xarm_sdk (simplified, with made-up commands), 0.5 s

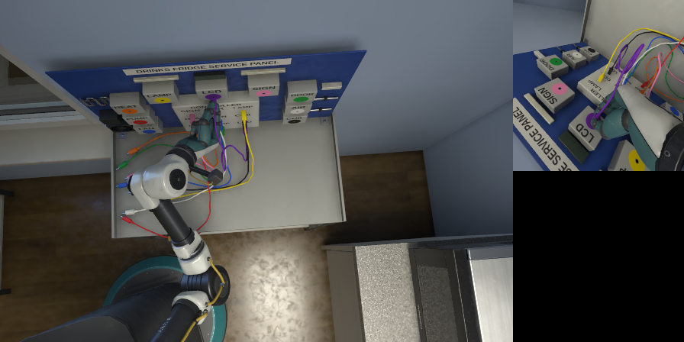R 519 -497 337, 87 -49 6, -10 -31 -95, 0, tips 15 37 123, 16 58 125, 7 45 63, -10 42 56, -22 41 51. Base. Camera 185 -498 1270, 17 -5 -98, -30 -95 0
arm.set_servo_cartesian([519.4, -497.4, 336.8, -86.2, -18.6, -120.4])
arm.set_gripper_position(0)
arm.move_thumb(15.5, 37.5, 123.1)
arm.move_index(16.0, 58.1, 125.3)
arm.move_middle(6.9, 44.8, 62.9)
arm.move_ring(-9.7, 42.2, 56.2)
arm.move_little(-21.8, 41.4, 51.1)
base.move(0.0, 0.0, 0.0)

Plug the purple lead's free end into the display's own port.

arm.set_servo_cartesian([528.2, -497.6, 335.2, -83.8, -17.9, -123.0])
arm.move_thumb(21.0, 74.8, 102.2)
arm.move_index(24.9, 18.0, 100.6)
arm.move_middle(6.9, 44.8, 62.8)
arm.move_ring(-9.8, 41.5, 56.3)
arm.move_little(-21.1, 40.6, 51.8)
base.move(-0.1, 0.1, 0.0)
